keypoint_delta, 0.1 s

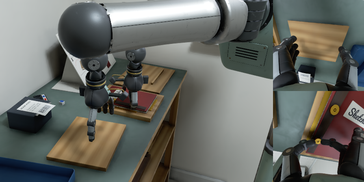R 12 614 1069, -2 99 11, -17 -11 98, 12, tips 0 -17 128, 23 95 136, 0 13 129, -23 94 136. L -95 544 819, 3 99 13, -22 14 -97, 118, tips 0 69 145, 23 -67 147, 0 -67 147, -23 -67 147. Base. Camera 654, 2 46 89, 100 -5 0

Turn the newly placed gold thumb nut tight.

R494502503501499498528501487t500501499i500497502m500497499r500495504 L500500500499501496501499505t500500500i500500500m500500500r500500500 B500500500
